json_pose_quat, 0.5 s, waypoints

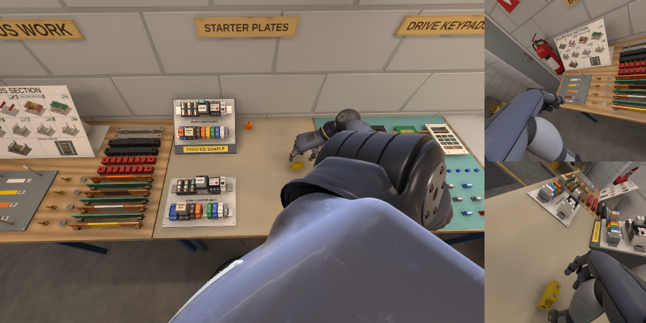R 244 -513 79, 0 0 -100, 66 75 0, 42, tips 16 8 124, 15 85 126, 6 43 74, -10 40 66, -21 39 59. L 495 358 431, 0 0 -100, -100 0 0, 96, tips 15 12 123, 21 -106 124, 4 -106 125, -13 -107 122, -28 -104 102. Base. Head -44 57. Camera 100 -49 728, 39 -37 -84, -69 -72 0
{"right": {"position": [0.244, -0.513, 0.079], "rotation": [0.000, -0.356, -0.935, 0.002], "gripper": 0.042, "thumb": [0.016, 0.008, 0.124], "index": [0.015, 0.085, 0.126], "middle": [0.006, 0.043, 0.074], "ring": [-0.010, 0.040, 0.066], "little": [-0.021, 0.039, 0.059]}, "left": {"position": [0.495, 0.358, 0.431], "rotation": [0.001, 0.707, -0.707, 0.000], "gripper": 0.096, "thumb": [0.015, 0.012, 0.123], "index": [0.021, -0.106, 0.124], "middle": [0.004, -0.106, 0.125], "ring": [-0.013, -0.107, 0.122], "little": [-0.028, -0.104, 0.102]}, "base": [0.000, 0.000, 0.000], "head": [-0.768, 1.003]}

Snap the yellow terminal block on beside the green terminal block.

{"right": {"position": [0.244, -0.513, 0.053], "rotation": [0.001, -0.356, -0.935, -0.003], "thumb": [0.016, 0.008, 0.125], "index": [0.015, 0.086, 0.126], "middle": [0.007, 0.043, 0.074], "ring": [-0.010, 0.040, 0.065]}, "left": {"position": [0.494, 0.359, 0.431]}}
